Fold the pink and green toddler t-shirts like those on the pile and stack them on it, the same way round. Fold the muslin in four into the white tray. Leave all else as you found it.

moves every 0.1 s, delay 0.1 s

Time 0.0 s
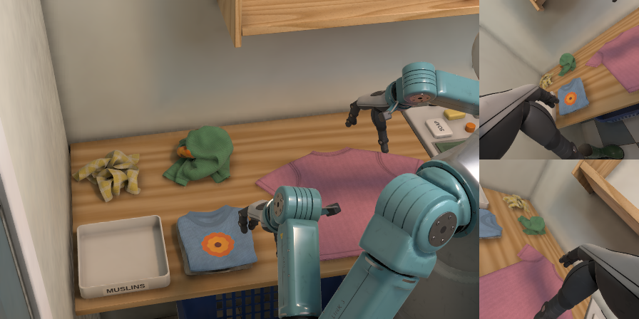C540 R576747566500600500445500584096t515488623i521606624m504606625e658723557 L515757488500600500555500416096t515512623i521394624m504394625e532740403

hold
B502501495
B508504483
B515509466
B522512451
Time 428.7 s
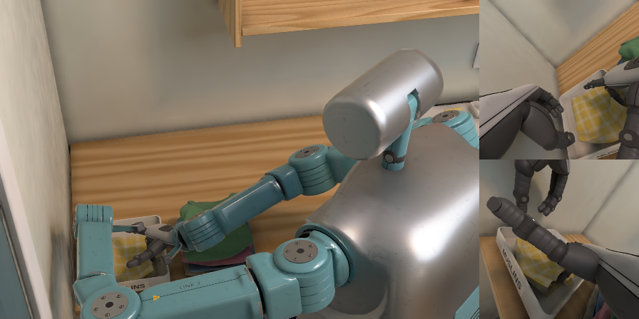C540 R453804518474597496439487578087t622501531i527643597m502562627e543751539 L426782509498600505540506409044t515483625i521423625m504424625e455724414

R504494502502500499500 L503518517498510500500
R504496506503501498500e499495505 L503518516499509500500
R503497509503501498500e498494505 L503519516499509500500
R501498511503500498500 L503521514499510500500
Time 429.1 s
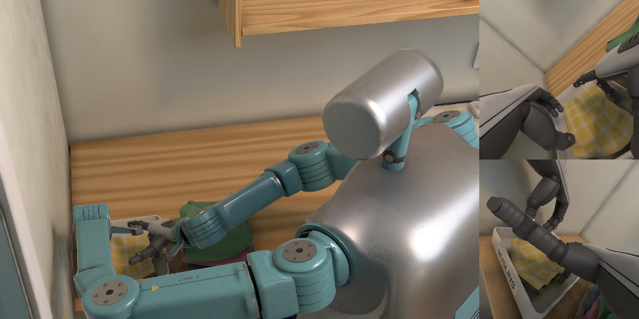C540 R455801520476597500440485578084t622501531i527643597m504557625e543750541 L427790517499600504527504404046t515484625i521423625m504423625e454728423

R500500512502500498500 L502521513499510500500
R500504510 L502522510499509500500
R500506508 L502522508499508500500
R500507505 L502519504
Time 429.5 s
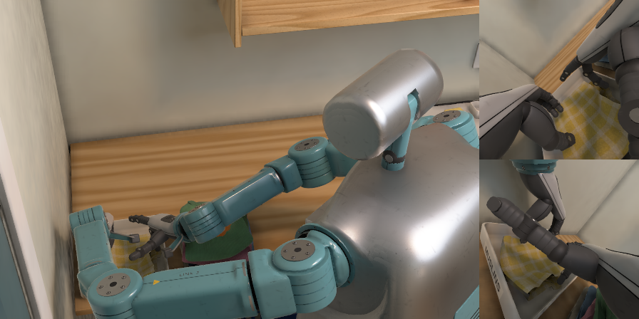C540 R455802524478598502439485578084t622501531i527643597m504557625e543749542 L428799522500600502513502401046t515484625i521423625m504423625e454733431

R499506504501500500500 L501513501
L500507500
R500501500
hold
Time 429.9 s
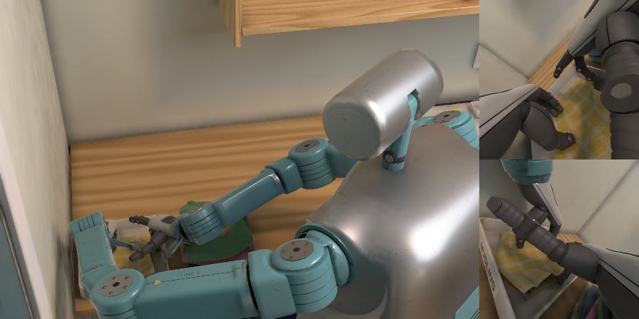C540 R455804526478598503439484578084t622501531i527643597m504557625e543749542 L429804522500600502511502401046t515484625i521423625m504423625e455736434

hold
R500502501
R500503501
R499504501 L500501500
R499505501
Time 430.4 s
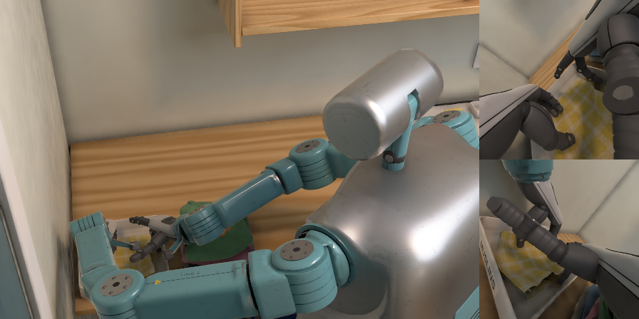C540 R455804526478598503439484578084t622501531i527643597m504557625e543750542 L429804522500600502511502401046t515484625i521423625m504423625e455736434

R500505501
R500504501
R500503502
R500501503
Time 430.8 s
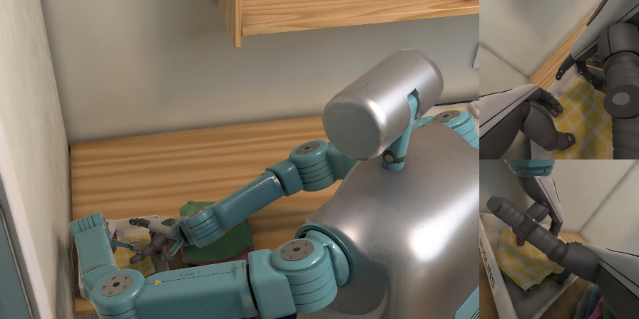C540 R455806526478598503439484578084t622501531i527643597m504557625e543751542 L429804522500600502511502401046t515484625i521423625m504423625e455736434

R499501505
R499501506
R499501506
R499501506
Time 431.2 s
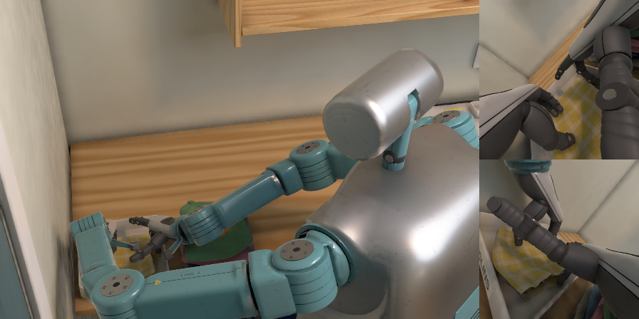C540 R454806528478598503439484578083t622501531i527643597m504555624e543750542 L429804522500600502511502401046t515484625i521423625m504423625e455736434

R499501507
R498501507
R498501506
R499500506
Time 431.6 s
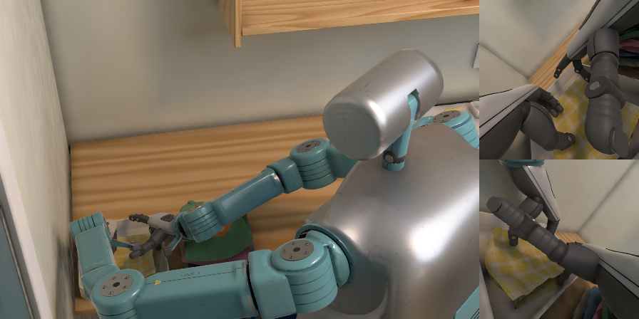C540 R454806531478598503439484578083t622501531i527643597m504554624e544750543 L429804522500600502511502401046t515484625i521423625m504423625e455736434

R499500505
R499501504
hold
hold
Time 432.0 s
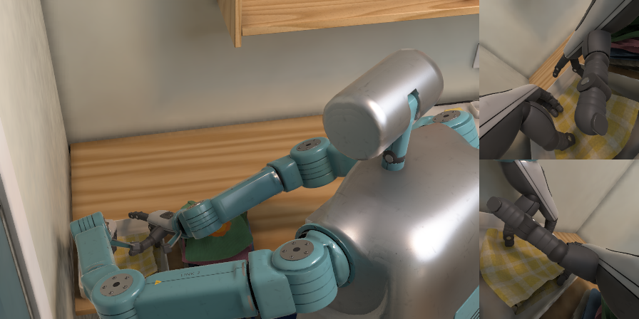C540 R453806532478598503439484578083t622501531i527643597m504555624e544750544 L429804522500600502511502401046t515484625i521423625m504423625e455736434

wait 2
L500501500
L500502500
R499501502 L500503499
R499500503
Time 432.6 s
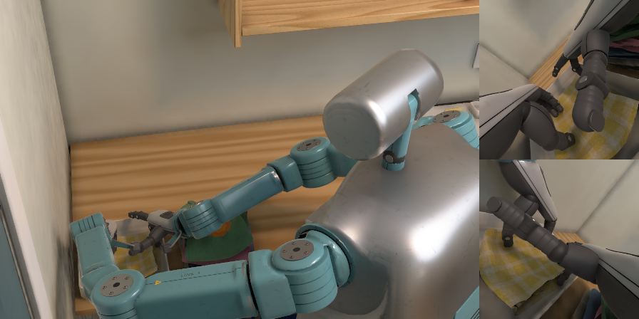C540 R453806533478598503439484578083t622501531i527643597m504555624e544750544 L429805522500600502511502401046t515484625i521423625m504423625e455736434

R498500504
R498501505 L499501500m500499500
R498501505
R498500506
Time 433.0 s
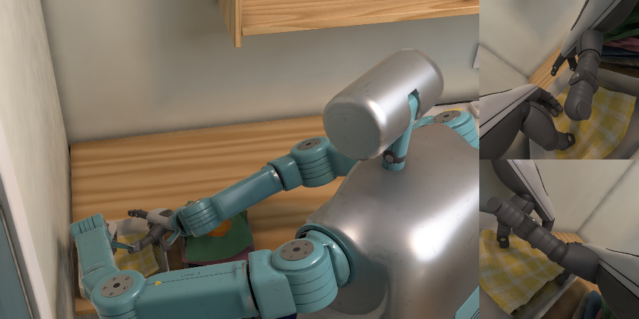C540 R453806534478598503439484578083t622501531i527643597m504555624e544750544 L429805522500600502511502401046t515484625i521423625m504423625e455737434

R498500506
R498501506
R498501506
R498500506
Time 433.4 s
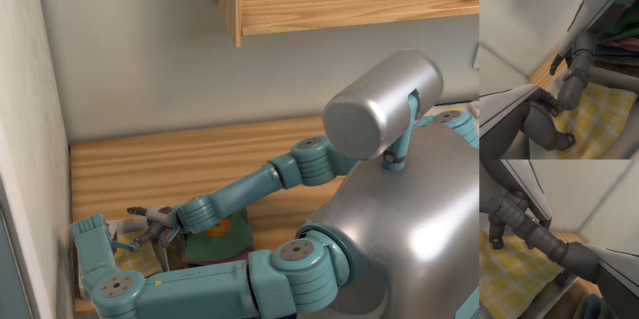C540 R452806537478598503439484578083t622501531i527643597m504555624e544750545 L429805522500600502511502401046t515484625i521423625m504423625e455737434

R498500504
R499501503
hold
hold
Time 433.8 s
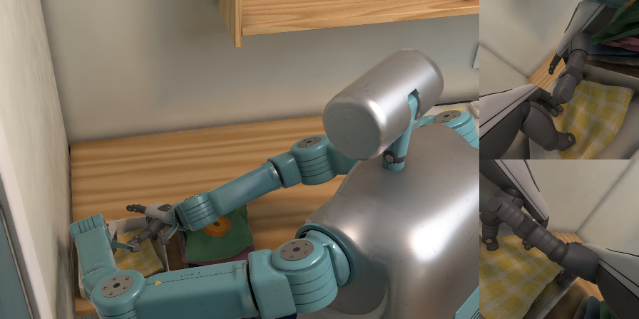C540 R452806538478598503439484578083t622501531i527643597m504556624e544749545 L429805522500600502511502401046t515484625i521423625m504423625e455737434

Lm499499501
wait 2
L500501500m500499500
L500502500
hold
L500502500
L500502500500501500500
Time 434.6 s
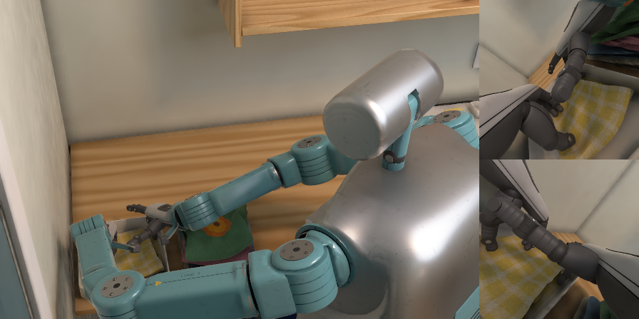C540 R452806538478598503439484578084t622501531i527643597m504556624e544749546 L429806522500600502511502401046t515484625i521423625m504422625e455737434

R500501501 L500501500500502500500
R499501502 L500500500500503500500
L501500500500503500500
R500500502 L501500500500503500500
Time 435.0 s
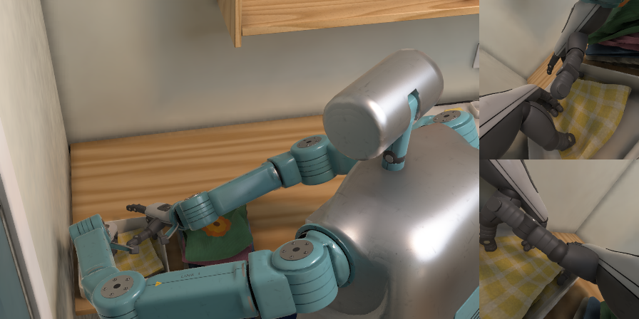C540 R451806539478598503439484578083t622501531i527643597m504555624e544749546 L429806522500600502507502400047t515484625i521423625m504422625e455737434

R500500502 L501501500500503500500m500501500
R499500502 L501501499500503500500
R499501502 L502500499500503500500
L501500499500503500500
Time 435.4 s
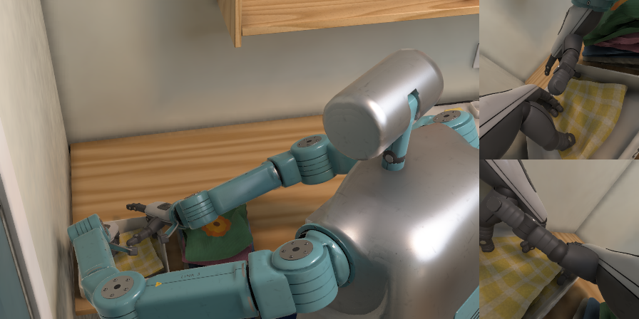C540 R451806539478598503439484578083t622501531i527643597m504555624e544749546 L429806522500600502503502400046t515484625i521423625m504423625e455738434

R500501502 L501500499500503499500
L501500500500503499500
L501501500500502500500
hold
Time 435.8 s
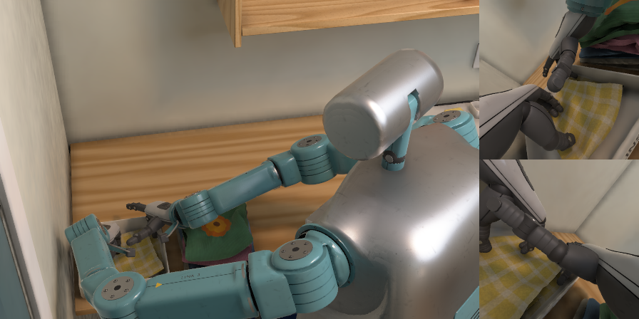C540 R451806540478598503439484578083t622501531i527643597m504555624e544749546 L430806522500600502499502400046t515484625i521423625m504423625e455738434

hold
R500493501 L500492500e498493499
R500484500 L500484500e497488497
R501474499 L500475500500499500500
